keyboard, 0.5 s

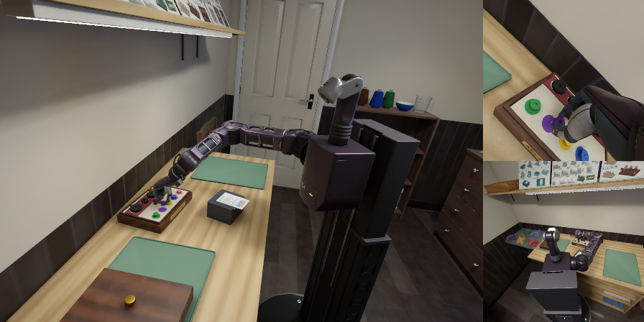R -251 592 895, 1 100 0, -99 1 16, 7, tips 13 25 105, 13 53 106, 6 37 56, -8 34 50, -18 34 45. Base. Camera 669, 3 41 91, 100 -8 0

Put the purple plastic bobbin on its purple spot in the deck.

> a3 f5 s4 x7
